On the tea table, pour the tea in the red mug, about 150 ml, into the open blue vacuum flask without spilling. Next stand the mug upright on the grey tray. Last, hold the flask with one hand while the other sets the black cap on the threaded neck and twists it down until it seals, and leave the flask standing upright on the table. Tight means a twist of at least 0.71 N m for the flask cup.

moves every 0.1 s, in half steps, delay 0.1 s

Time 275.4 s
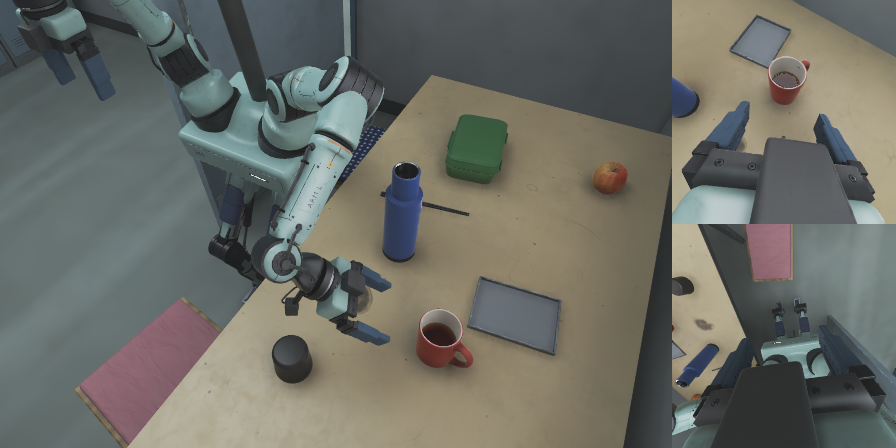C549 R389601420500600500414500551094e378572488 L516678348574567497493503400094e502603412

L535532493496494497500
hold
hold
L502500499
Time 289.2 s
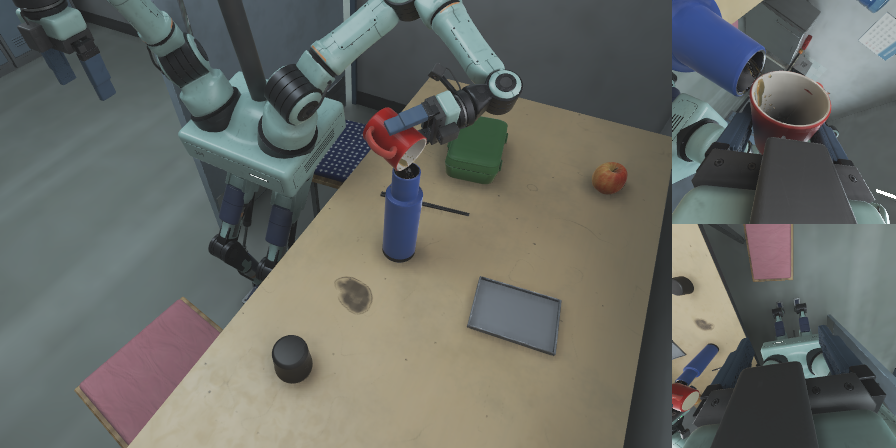C549 R389601420500600500414500551094e378571488 L519633416407519469495409460078e534598493

L504494495
L503496496505500504500
L500498500
hold
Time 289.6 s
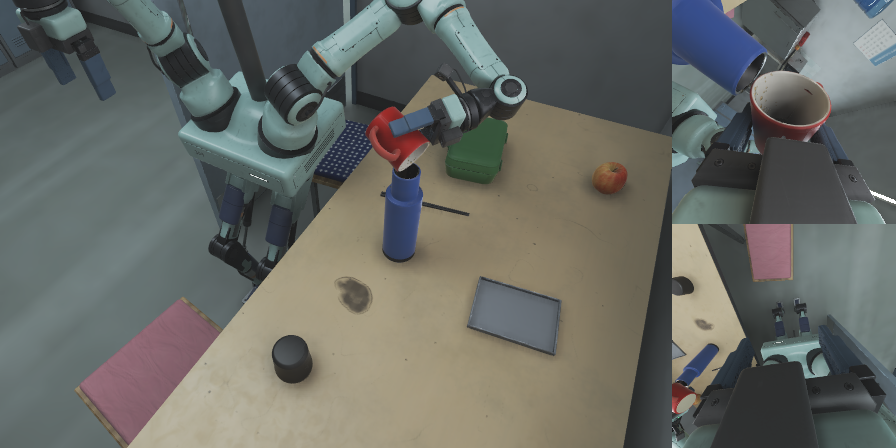C549 R389601420500600500414500551094e378571488 L520632415406515471500412453078e535599491

hold
hold
hold
hold
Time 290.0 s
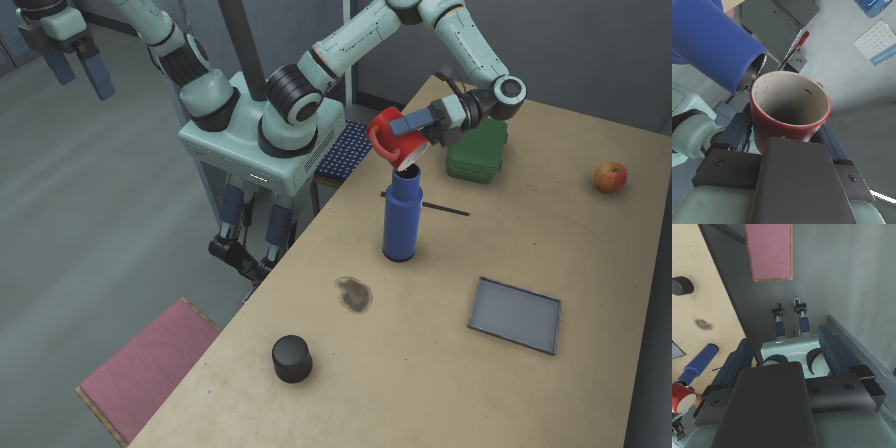C549 R389601420500600500414500551094e378571488 L519632415406515471501412453078e535599491

hold
hold
hold
hold
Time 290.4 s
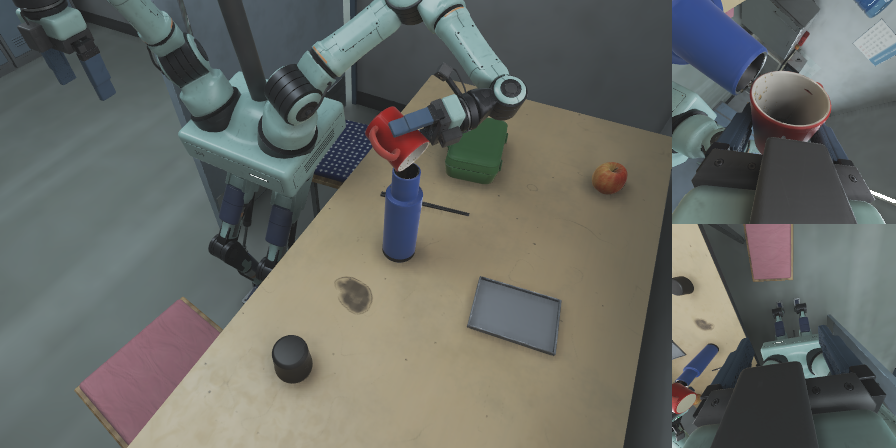C549 R389601420500600500414500551094e378571488 L519632415406515471500412453078e535599491

hold
hold
hold
hold
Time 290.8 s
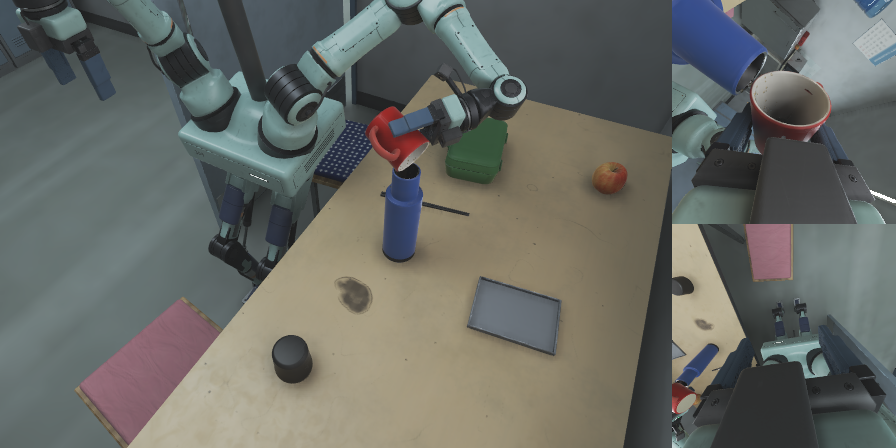C549 R389601420500600500414500551094e378571488 L519632415406515471500412453078e535599491

hold
hold
hold
hold
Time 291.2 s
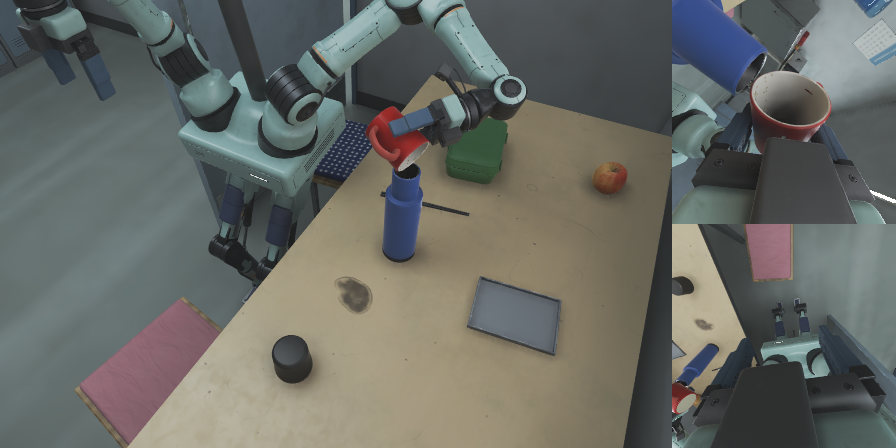C549 R389601420500600500414500551094e378571488 L519632415406515471500412453078e535599491

hold
hold
hold
hold
